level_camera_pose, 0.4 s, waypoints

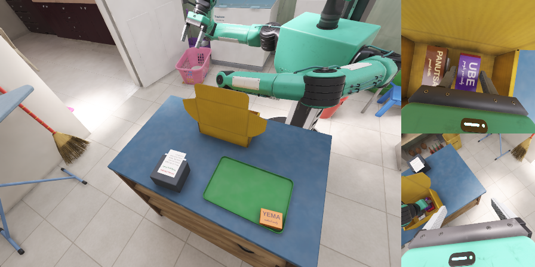R -101 396 915, -48 79 -38, -62 0 78, 110. L 13 663 610, -20 91 -37, -88 0 47, 58. Base. Camera 1508, -10 77 64, 99 12 0
R475599479452579462438500578110 L503666403480591463412500547058 B500500500

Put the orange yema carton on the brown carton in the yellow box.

R475599479452579461437500578110 L503664403480591463412499547059
